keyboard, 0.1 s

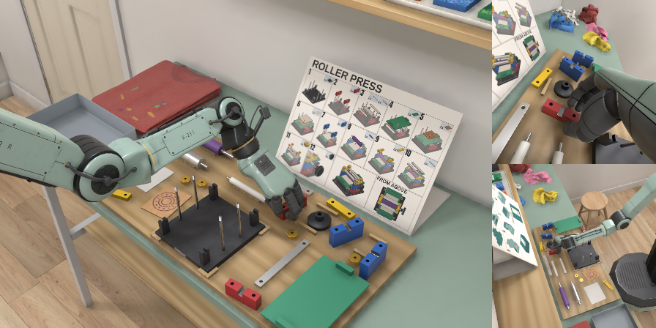R 52 908 979, 16 98 13, 63 0 -78, 32, tips 19 31 149, 31 82 150, 8 82 150, -14 48 80. Base. Camera 965, -3 62 78, 100 4 0

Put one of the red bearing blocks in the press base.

> f2
